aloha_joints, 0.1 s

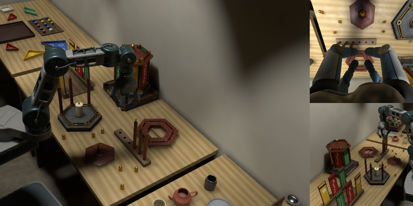R joints 60 -33 16 81 -1 84 -64, 490 -322 272, -1 1 -100, 80 60 0, 32, tips 0 -25 157, 26 0 158, 0 25 157, -25 0 158. Torso joints 576. Base. Camera -358 -1305 1269, 58 55 -60, 72 -69 8
[1.052, -0.576, 0.272, 1.414, -0.009, 1.466, -1.115, 0.20, 0.000, -0.025, 0.157, 0.026, 0.000, 0.158, 0.000, 0.025, 0.157, -0.025, 0.000, 0.158, 0.576, 0.000, 0.000, 0.000]

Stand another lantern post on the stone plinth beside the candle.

[1.045, -0.503, 0.415, 1.273, 0.027, 1.455, -1.217, 0.20, 0.000, -0.025, 0.157, 0.026, 0.000, 0.158, 0.000, 0.025, 0.157, -0.025, 0.000, 0.158, 0.576, 0.000, 0.000, 0.000]
